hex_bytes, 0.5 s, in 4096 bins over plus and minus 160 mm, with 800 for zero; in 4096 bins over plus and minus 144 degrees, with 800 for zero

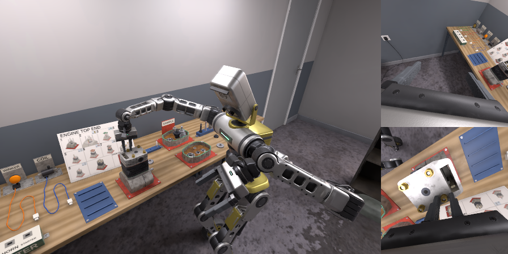R -328 657 945, 0 100 0, -90 -1 -44, 23. L 61 472 442, -80 58 -15, -19 -1 98, 110. Base. Camera 893, 2 47 88, 100 -4 0

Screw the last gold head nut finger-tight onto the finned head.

8008008007FF7FF7F5FF9800800800800800800000800800800
